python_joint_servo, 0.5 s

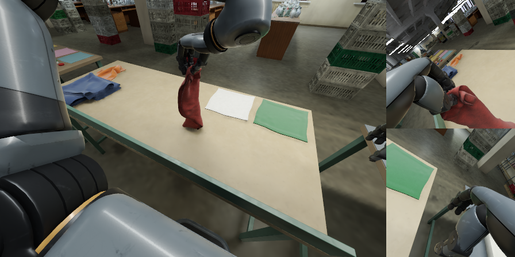R joints 108 108 -102 110 -98 62 -133, 529 -365 1000, 0 0 -100, 94 -33 0, 70, tips 17 4 123, 27 90 125, 6 90 124, -16 90 121. L joints 134 64 -107 103 -99 113 -67, 509 212 1130, 13 31 -94, -36 -87 -34, 0, tips 16 -39 123, 24 -56 125, 6 -56 125, -13 -49 121. Torso joints 560. Base. Head 24 48. Camera 122 32 1313, 61 27 -74, 41 -91 0
right.servo_j([1.879, 1.881, -1.781, 1.928, -1.712, 1.084, -2.325])
right.gripper.move(0.070)
right.move_thumb(0.017, 0.004, 0.123)
right.move_index(0.027, 0.090, 0.125)
right.move_middle(0.006, 0.090, 0.124)
right.move_ring(-0.016, 0.090, 0.121)
left.servo_j([2.344, 1.114, -1.873, 1.793, -1.720, 1.978, -1.167])
left.gripper.move(0.000)
left.move_thumb(0.016, -0.039, 0.123)
left.move_index(0.024, -0.056, 0.125)
left.move_middle(0.006, -0.056, 0.125)
left.move_ring(-0.013, -0.049, 0.121)
torso.move(0.560)
base.move(0.000, 0.000, 0.000)
head.move(0.422, 0.838)

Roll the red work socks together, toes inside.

right.move_index(0.027, 0.090, 0.124)
right.move_ring(-0.016, 0.091, 0.121)
left.move_thumb(0.022, -0.072, 0.106)
left.move_index(0.022, -0.035, 0.115)
left.move_middle(0.006, -0.043, 0.119)
